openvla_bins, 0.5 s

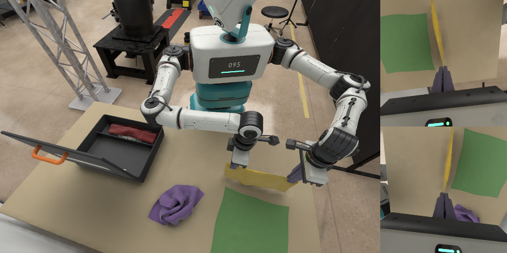R 172 153 672, 2 61 79, -27 76 -58, 2. L 380 196 635, 3 60 80, 27 -77 58, 2. Base. Camera 780, -2 -61 -79

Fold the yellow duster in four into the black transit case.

129 128 131 128 128 128 4 128 128 131 128 128 128 4 128 128 128
